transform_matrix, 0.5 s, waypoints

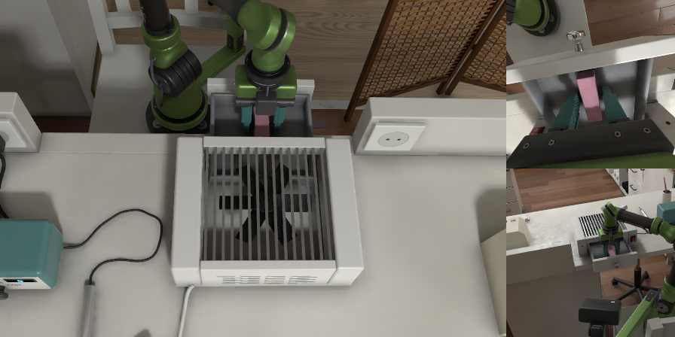R 270 -29 41, 7 -7 -100, 71 71 0, 42. Camera 568 -419 842, -28 35 -89, 72 69 5
matrix: -0.705 0.706 0.070 0.270 0.702 0.708 -0.071 -0.029 -0.100 -0.001 -0.995 0.041; gripper: 0.042

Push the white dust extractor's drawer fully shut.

matrix: -0.703 0.706 0.079 0.258 0.702 0.708 -0.081 -0.018 -0.113 -0.001 -0.994 0.091
